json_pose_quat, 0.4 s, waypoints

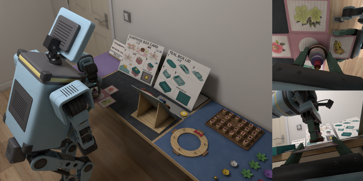R 299 52 808, 87 1 49, 1 -100 0, 86. L 360 58 836, 0 1 -100, -98 22 0, 54. Base. Camera -290 -1166 1917, 51 60 -62, 75 -66 -3
{"right": {"position": [0.299, 0.052, 0.808], "rotation": [0.003, -0.504, -0.002, -0.864], "gripper": 0.086}, "left": {"position": [0.360, 0.058, 0.836], "rotation": [0.002, -0.624, 0.781, 0.003], "gripper": 0.054}, "base": [0.000, 0.000, 0.000]}

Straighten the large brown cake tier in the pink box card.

{"right": {"gripper": 0.082}, "left": {"position": [0.365, 0.056, 0.836], "rotation": [0.002, -0.641, 0.767, 0.003], "gripper": 0.052}}
